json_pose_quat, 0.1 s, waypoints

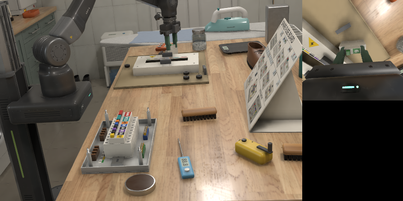R 528 428 929, 0 0 -100, 60 80 0, 44. Base. Camera 652 -1546 1460, -12 92 -38, 99 9 -10
{"arm": {"position": [0.528, 0.428, 0.929], "rotation": [0.000, 0.315, 0.949, -0.001], "gripper": 0.044}, "base": [0.000, 0.000, 0.000]}

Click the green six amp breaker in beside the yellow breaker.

{"arm": {"position": [0.528, 0.426, 0.929], "rotation": [-0.001, 0.317, 0.948, -0.003], "gripper": 0.034}, "base": [0.001, 0.001, 0.000]}
